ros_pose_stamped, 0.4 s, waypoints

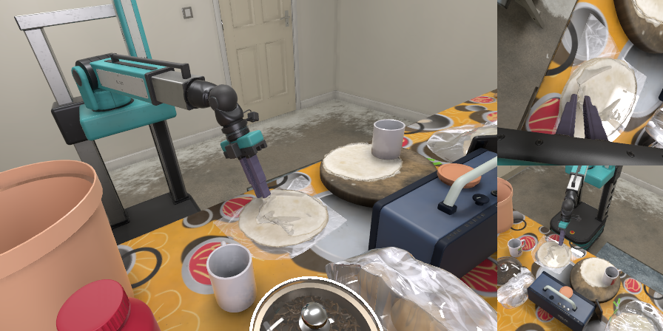R 743 270 783, 36 11 -93, 88 29 38, 14. Camera 1330 -21 1246, -79 35 -50, 47 87 -12
pose: {position: {x: 0.7435, y: 0.2699, z: 0.7827}, orientation: {x: 0.577, y: 0.794, z: 0.154, w: 0.114}}
gripper: {position: 0.0137}

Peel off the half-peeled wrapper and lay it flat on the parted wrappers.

pose: {position: {x: 0.7447, y: 0.2716, z: 0.7729}, orientation: {x: 0.577, y: 0.794, z: 0.154, w: 0.114}}
